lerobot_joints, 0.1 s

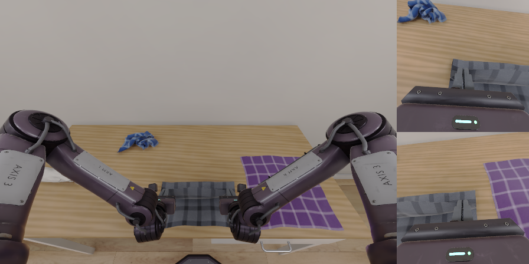R joints 89 26 -143 126 -33 -78 -12, 399 -133 906, 76 0 -65, 0 -100 0, 2. L joints 90 26 -144 126 -34 -77 -9, 401 140 906, 76 1 -65, 1 -100 0, 3. Torso joints 821. Base. Head 0 45. Camera 137 0 1534, 70 0 -71, 0 -100 0
{"right_j1.pos": 89.1, "right_j2.pos": 26.1, "right_j3.pos": -142.8, "right_j4.pos": 125.6, "right_j5.pos": -32.7, "right_j6.pos": -77.7, "right_j7.pos": -11.8, "right_grip.pos": 2, "left_j1.pos": 90.2, "left_j2.pos": 25.6, "left_j3.pos": -143.9, "left_j4.pos": 125.6, "left_j5.pos": -34.2, "left_j6.pos": -77.2, "left_j7.pos": -9.2, "left_grip.pos": 2, "t1.pos": 820.6, "forward.pos": 0.0, "left.pos": 0.0, "turn_left.pos": 0.0, "pan.pos": -0.1, "tilt.pos": 45.0}

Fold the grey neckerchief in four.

{"right_j1.pos": 84.8, "right_j2.pos": 21.0, "right_j3.pos": -146.5, "right_j4.pos": 123.4, "right_j5.pos": -29.8, "right_j6.pos": -83.3, "right_j7.pos": -9.1, "right_grip.pos": 3, "left_j1.pos": 85.7, "left_j2.pos": 20.8, "left_j3.pos": -147.4, "left_j4.pos": 123.4, "left_j5.pos": -32.2, "left_j6.pos": -82.9, "left_j7.pos": -5.8, "left_grip.pos": 3, "t1.pos": 820.6, "forward.pos": 0.0, "left.pos": -0.1, "turn_left.pos": 0.0, "pan.pos": 0.0, "tilt.pos": 45.0}
